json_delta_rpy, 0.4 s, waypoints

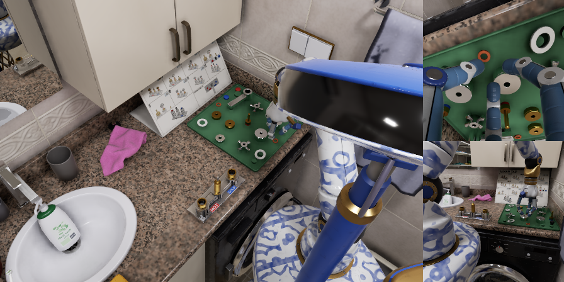R 516 -30 72, 0 0 -100, 26 96 0, 26, tips 0 -21 147, 18 10 146, -19 11 147. Base. Camera -260 428 1071, 61 -17 -77, -26 -97 1

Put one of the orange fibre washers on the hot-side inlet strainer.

{"arm": {"position": {"x": 7.5, "y": -13.2, "z": -1.7}, "rotation": {"roll": 0.0, "pitch": -0.1, "yaw": 2.1}, "thumb": {"thumb_x": 0.0, "thumb_y": 0.4, "thumb_z": -0.1}, "index": {"index_x": 0.1, "index_y": 0.0, "index_z": 0.0}, "middle": {"middle_x": -0.1, "middle_y": 0.0, "middle_z": 0.0}}}
